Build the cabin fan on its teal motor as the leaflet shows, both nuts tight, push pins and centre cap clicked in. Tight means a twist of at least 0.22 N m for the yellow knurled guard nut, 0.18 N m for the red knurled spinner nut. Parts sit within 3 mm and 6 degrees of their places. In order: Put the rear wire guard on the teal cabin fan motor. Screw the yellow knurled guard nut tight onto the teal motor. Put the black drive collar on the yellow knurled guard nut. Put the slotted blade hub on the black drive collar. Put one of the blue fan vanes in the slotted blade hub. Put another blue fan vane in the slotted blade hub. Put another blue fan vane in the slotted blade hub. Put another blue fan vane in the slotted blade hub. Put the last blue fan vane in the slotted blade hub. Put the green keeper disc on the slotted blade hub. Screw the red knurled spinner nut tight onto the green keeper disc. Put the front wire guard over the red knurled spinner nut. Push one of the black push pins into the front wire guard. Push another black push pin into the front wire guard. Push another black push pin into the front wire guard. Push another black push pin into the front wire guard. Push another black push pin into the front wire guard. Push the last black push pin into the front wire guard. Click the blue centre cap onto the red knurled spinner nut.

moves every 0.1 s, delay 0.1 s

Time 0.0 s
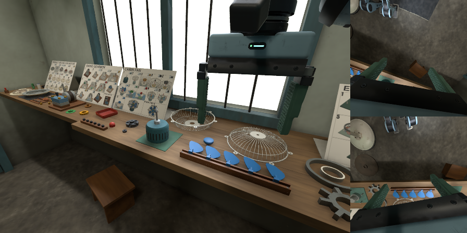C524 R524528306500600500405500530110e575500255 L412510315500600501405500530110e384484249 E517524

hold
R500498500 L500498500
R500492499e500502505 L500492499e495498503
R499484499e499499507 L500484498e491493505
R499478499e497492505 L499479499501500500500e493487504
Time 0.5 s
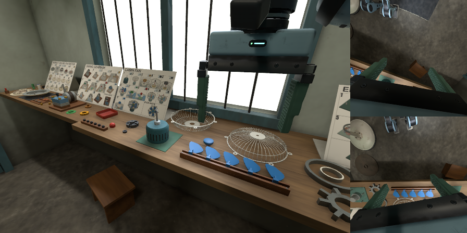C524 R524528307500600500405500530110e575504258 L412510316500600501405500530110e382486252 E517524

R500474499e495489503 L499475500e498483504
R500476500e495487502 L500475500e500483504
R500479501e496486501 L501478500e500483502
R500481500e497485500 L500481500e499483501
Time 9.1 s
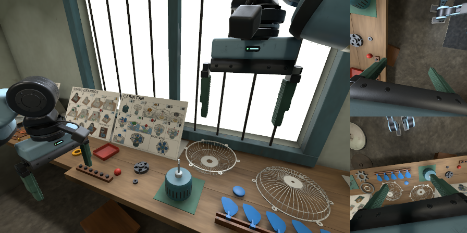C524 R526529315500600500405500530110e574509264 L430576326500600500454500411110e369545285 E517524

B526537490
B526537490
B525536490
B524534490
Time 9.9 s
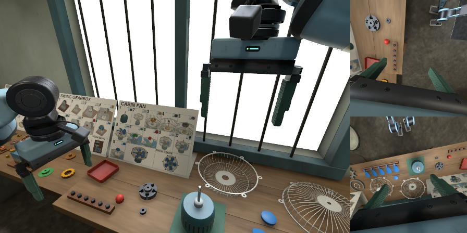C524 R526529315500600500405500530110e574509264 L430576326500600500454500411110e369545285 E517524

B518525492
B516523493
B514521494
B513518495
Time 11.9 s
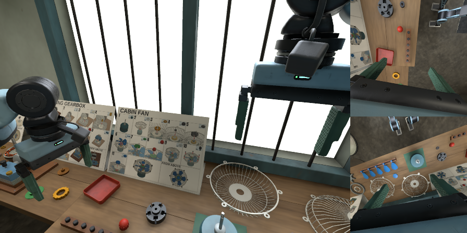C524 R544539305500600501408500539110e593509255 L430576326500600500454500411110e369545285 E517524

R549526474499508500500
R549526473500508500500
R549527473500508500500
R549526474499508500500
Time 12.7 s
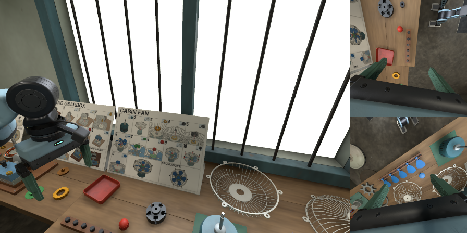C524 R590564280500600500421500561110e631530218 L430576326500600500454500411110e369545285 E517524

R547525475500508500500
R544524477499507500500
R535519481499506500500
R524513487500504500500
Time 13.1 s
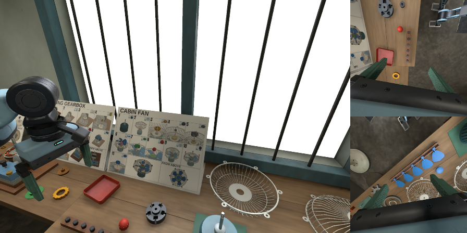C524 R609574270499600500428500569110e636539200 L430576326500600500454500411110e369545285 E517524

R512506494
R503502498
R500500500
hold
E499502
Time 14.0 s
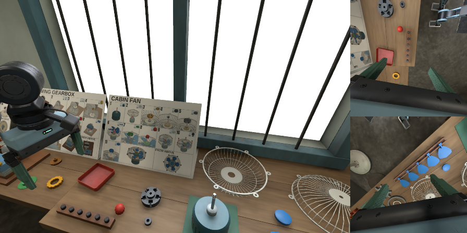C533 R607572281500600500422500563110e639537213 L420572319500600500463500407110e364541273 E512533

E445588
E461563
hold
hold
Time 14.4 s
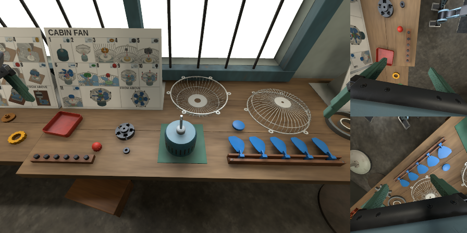C551 R595566305500600500411500546110e639530244 L404566306500600500483500402110e358535249 E500551

hold
hold
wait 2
R492505509501501501460
R483510520502501503460
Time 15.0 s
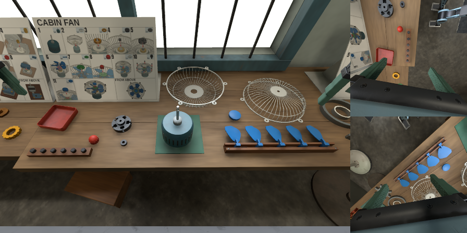C552 R594566306499600500411499546109e639530247 L403565305500600500483500401110e358534248 E500552

R474516530503501505460
R468520537504501506460e485497530
R465521541504501507460e483499532
R464521542505501508469e482501531
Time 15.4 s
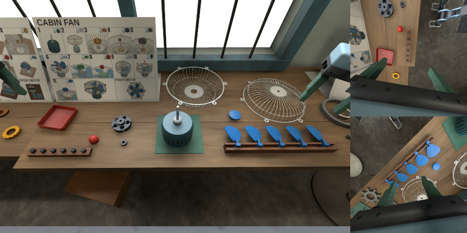C552 R583572318493600504412492547058e635530256 L403565305500600500483500401110e358534248 E500552

R464522542505501508500e480506532
R464522543505501508500e478507531
R463523542505502508500e476510531 Le499501500
R463521542505502507500
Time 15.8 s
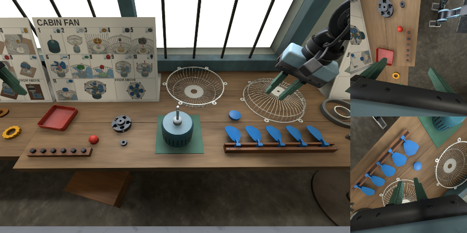C552 R567581336481598510414479547027e625531270 L403565305500600500483500401110e358534248 E500552

R465520541505501507500
R468519539505501507500
R475515530504501506500
R482510520503501504500
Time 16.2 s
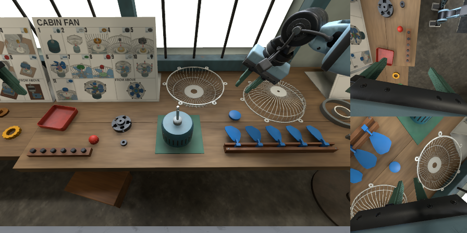C552 R550591356470594517419466547027e611538284 L403565305500600500483500401110e358534248 E500552

R491505510
hold
R501499501501500500500
hold
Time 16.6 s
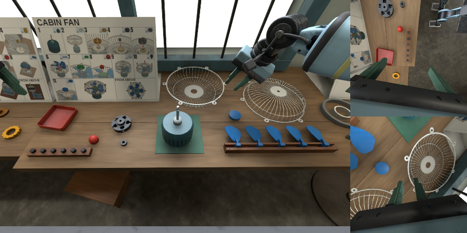C552 R547593359468593518420463547027e609539286 L403565305500600500483500401110e358534248 E500552

R500500500
hold
hold
R498509504
R495519507500499500500
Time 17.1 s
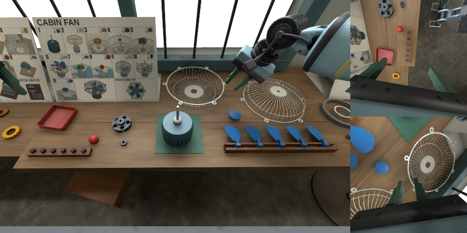C552 R547594360468593519420463547027e609540286 L403565305500600500483500401110e358534248 E500552

R494525509
R493524509500499500500
R494521507
R495518505
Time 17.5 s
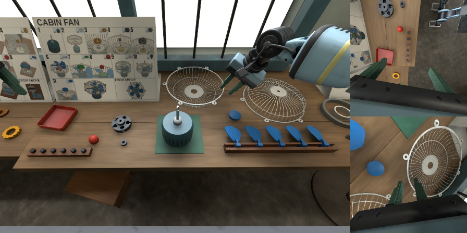C552 R545603363468593518419463546027e605544289 L403565305500600500483500401110e358534248 E500552

R495515504
R495513502
R497508501
hold
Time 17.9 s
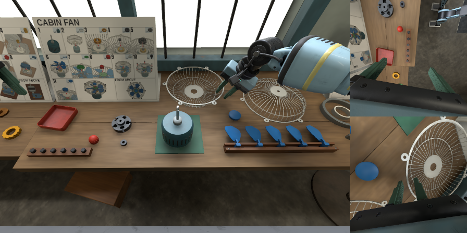C552 R542610365468593518419463546027e602548290 L403565305500600500483500401110e358534248 E500552

hold
hold
hold
R500500500500500500472
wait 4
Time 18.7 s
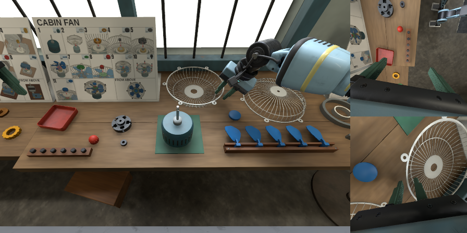C552 R542610365468593518419463546025e601548290 L403565305500600500483500401110e358534248 E500552

hold
hold
hold
R500499500
hold
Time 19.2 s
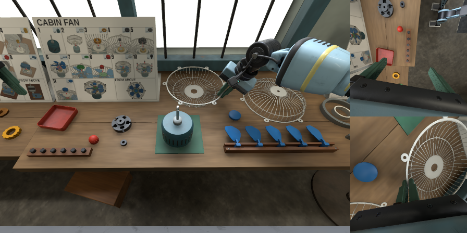C552 R542611365468593518419463546005e601548290 L403565305500600500483500401110e358534248 E500552

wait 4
R500498500
hold
hold
hold
R500491500e502493500
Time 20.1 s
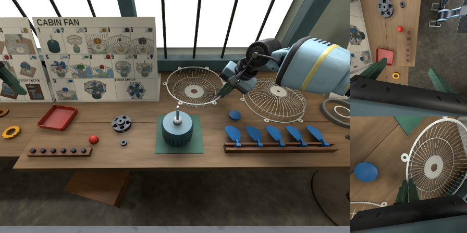C552 R542610365468593518419464546005e601548290 L403565305500600500483500401110e358534248 E500552

R500483500
R499477500
R499474497
R496465489501500502500
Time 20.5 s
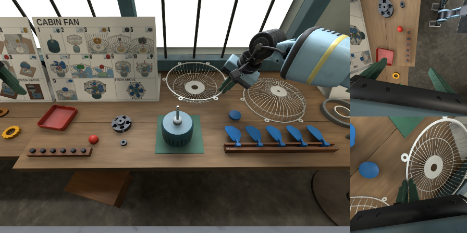C552 R542603364468593518419464546005e602544290 L403565305500600500483500401110e358534248 E500552

R492458480
R489454471
R487454466e514474489
R487456464
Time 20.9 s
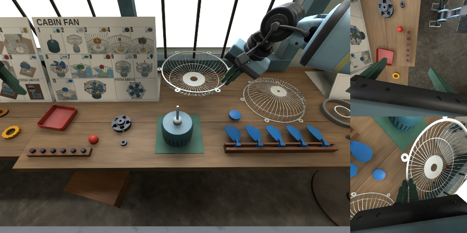C552 R538582352468593519419463546005e609533286 L403565305500600500483500401110e358534248 E500552

R486459463
R485468458
R483478454500501501500
R481489449
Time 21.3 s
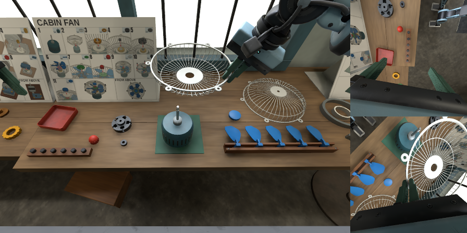C552 R532569337468593519419463546005e612527282 L403566305500600500483500401110e358534248 E500552

R480496447e506490492
R481500451
R484500460
R489502473
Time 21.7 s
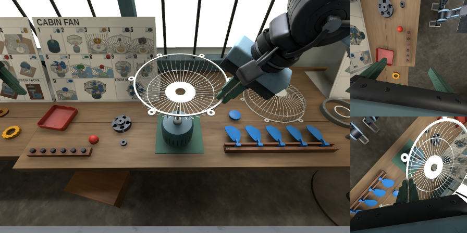C552 R524567313468593520420463547005e615522279 L403565305500600500483500401110e358534248 E500552

R494503485
R498503494
hold
hold
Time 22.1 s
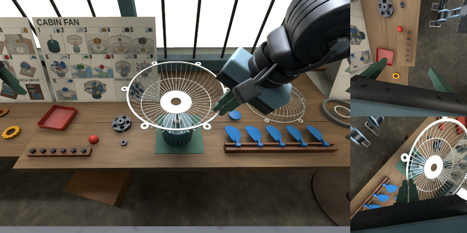C552 R522569309468593519420463547005e615522279 L403565305500600500483500401110e358534248 E500552

hold
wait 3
R501508500501500502500
R502517499
R503522499502500502500
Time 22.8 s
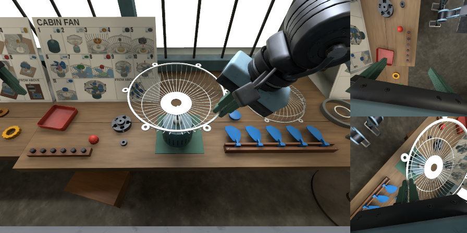C552 R523573309467592519420461546005e616525279 L403565305500600500483500401110e358534248 E500552

R503522499502500503500
R503523498e506511496
R503522498501500502500
R502520499502500502500
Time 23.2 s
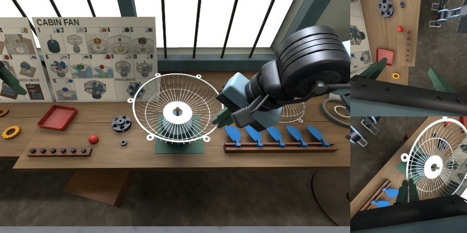C552 R524582308465591521421459546005e618529278 L403565305500600500483500401110e358534248 E500552

R502517499502500502500
R502509499
R501502500
hold
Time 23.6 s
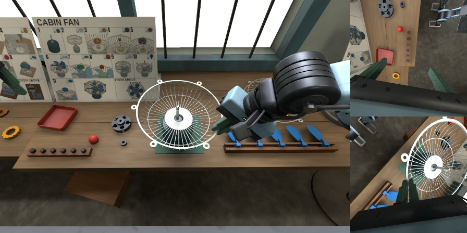C552 R525588308463590522422457545005e620533277 L403565305500600500483500401110e358534248 E500552

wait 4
R499501500
R499503500
R500504501
R500503501
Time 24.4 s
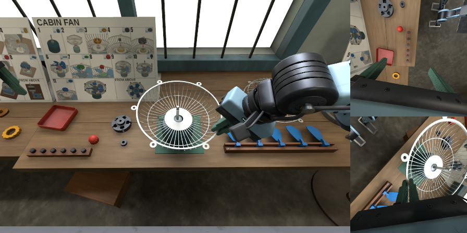C552 R525588308463590522422457545005e620534277 L403565305500600500483500401110e358534248 E500552

R498502501499500499500
R497503501498500498500
R498504501498500497500
R499505501499500497500
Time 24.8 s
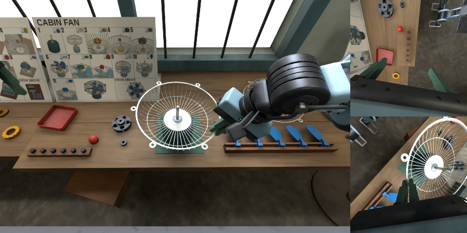C552 R524590309466592520421460546005e617534279 L403565305500600500483500401110e358534248 E500552

hold
R500501500
hold
hold
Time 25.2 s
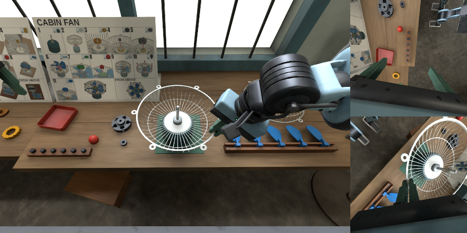C552 R524591309468593520420462546005e616534280 L403565305500600500483500401110e358534248 E500552

hold
R500500500500500500517
hold
hold
hold
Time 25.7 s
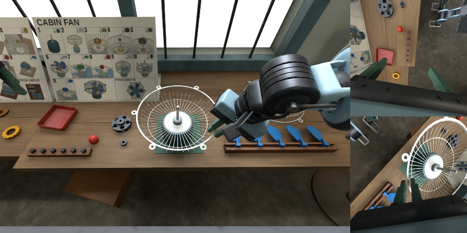C552 R524591309468593519420462546020e616534280 L403565305500600500483500401110e358534248 E500552

hold
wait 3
R500501500
hold
hold
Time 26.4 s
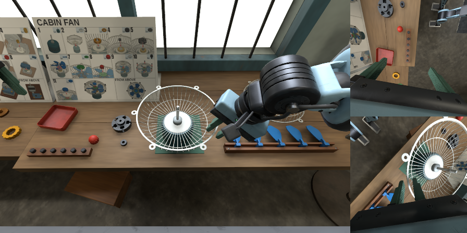C552 R524592309468593520420462546022e617534280 L403565305500600500483500401110e358534248 E500552

hold
R502492499 L489509505500495500460
R505485497 L477519510500489500460
R508482496 L466528515500484500460
R511482496499499499500e509490491 L458534519500481500471
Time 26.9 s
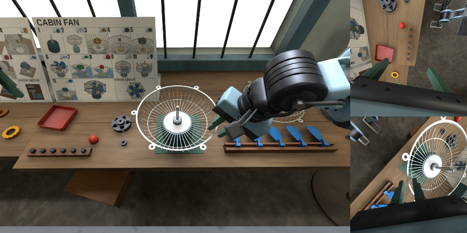C552 R525587308468593520420462546022e619532278 L396571308500600500495500400087e356537245 E500552

R520486497499498498500e514491485 L454538520500479500500
R530491498499496497500e519496479 L453539521500478500500
R542501499498493496500e523503473 L454538521501479501500
R551510501497492494500e526508469 L454538521501479501500
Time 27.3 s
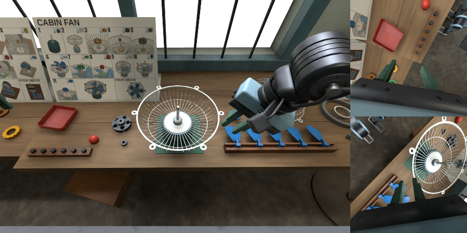C552 R534583307470594518417465544022e624530272 L379586316501600499523499403066e356540243 E500552

R556514501497491493500e523510469 L455537520500479501500
R558514501497490493500e521508468 L456536520500479501500
R558515501497490493500 L466528516501484500500
R559515502497490493500 L477519511501489500500
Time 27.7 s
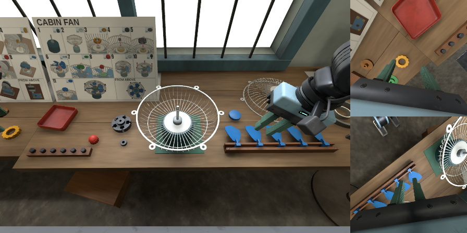C552 R561588307478597509408476532022e636534254 L356603325500600499555499416066e358544250 E500552

R560514502497490493500 L489509506
R560514502497490492500 L497502502
R559514501497490492500 L500500500501500501500
R559514502497490492500 L500500500
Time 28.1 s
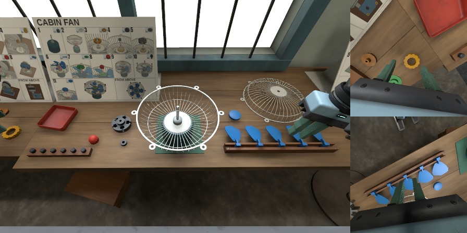C552 R584594308486599503403485520022e640537246 L352607327501600499560499420066e359545251 E500552

R557514502497490493500
R554513502497491493500e504500490
R542509502498493494500
R528505502499495496500
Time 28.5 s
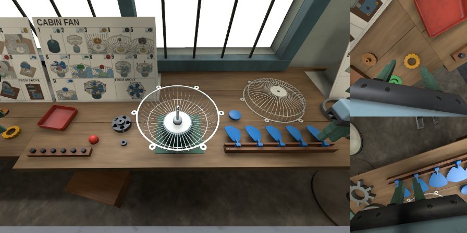C552 R612600309497600496400497504022e642539239 L352607327500600500561500420066e359545251 E500552

R514504500
R504501500500499499500
hold
hold
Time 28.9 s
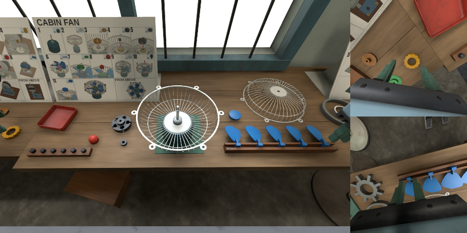C552 R617602309500600495400500501022e642539239 L352607327500600500560500420066e359545251 E500552

hold
L502508496500499500500
L504517493500498500500
L503519494500498500500
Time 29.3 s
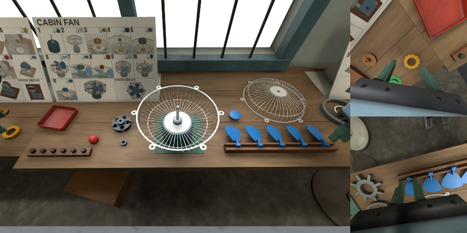C552 R617601309500600495400500500022e642539239 L353608326500600500561500421066e358545250 E500552

L502516497
L501515498
L500513499
L500508500
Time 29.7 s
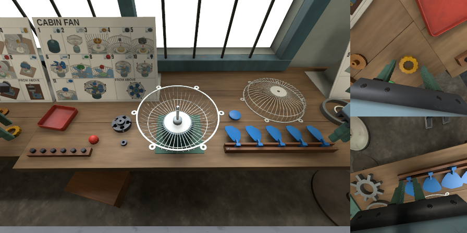C552 R617601309500600495400500501022e642539239 L353616325500600500562500422066e358547249 E500552

hold
hold
hold
hold
L500500500500499500460
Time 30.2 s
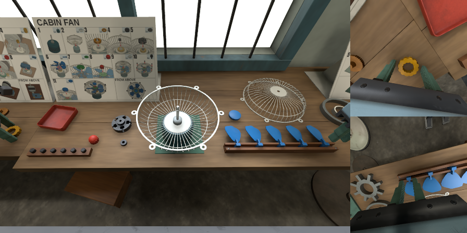C552 R617601310500600495400500501022e642539239 L353618325500600500562500422066e358548249 E500552

L500500500500499500460
L500500500500500500460
L500500500500500500460
L500500500500500500490
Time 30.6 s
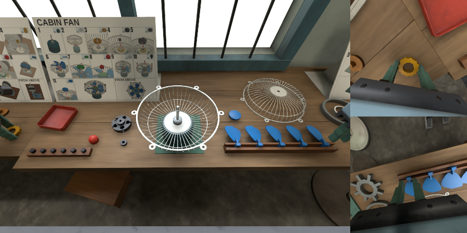C552 R617601310500600495400500501022e642539239 L353618325500600500563500422049e358548249 E500552

L500500500500500500490
L500500500500500500490
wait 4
L500491500
L500482500
L502477500500501500500e498490498
L507476500499502500500
